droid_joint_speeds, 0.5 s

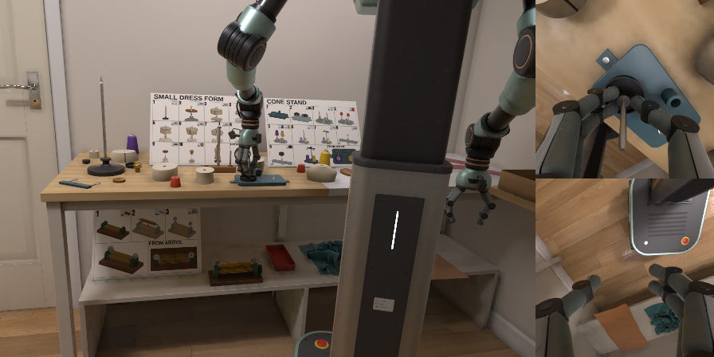R joints -43 2 98 2 -54 -90, 111 -246 767, 0 0 -100, 0 100 0, 59, tips 0 -39 145, 12 38 146, -12 38 146. L joints -22 30 87 31 -65 155, 266 421 805, 0 -1 -100, 92 -39 0, 14, tips 0 16 145, 12 -15 146, -12 -15 146. Torso joints 914. Base. Camera -1032 174 1151, 95 13 -27, 15 -99 6

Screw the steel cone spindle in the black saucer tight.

[0.00, 0.00, 0.00, 0.00, 0.00, 0.00, 0.53, 0.000, 0.000, 0.000, 0.000, 0.000, 0.000, 0.000, 0.000, 0.000, 0.02, -0.02, -0.05, -0.01, 0.02, 0.17, 1.00, 0.000, -0.007, -0.001, 0.000, 0.005, -0.001, 0.000, 0.005, -0.001, 0.000, 0.000, 0.000, 0.000]
